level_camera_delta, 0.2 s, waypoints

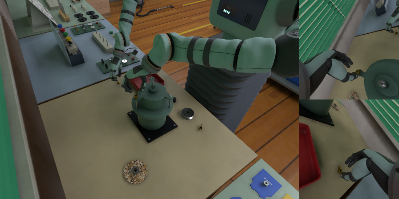R -166 644 772, 0 100 1, -46 1 -89, 25, tips 12 20 105, 20 59 105, 6 58 105. L -43 450 476, 0 100 0, 100 0 0, 26, tips 13 -20 105, 20 -59 105, 5 -58 105. Base. Camera 686, 1 73 69, 100 -2 0

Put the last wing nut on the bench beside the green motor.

R500499498t500500500i500500500m500500500 L501500498500500500499t500500500i500500500m500500500 B500500500
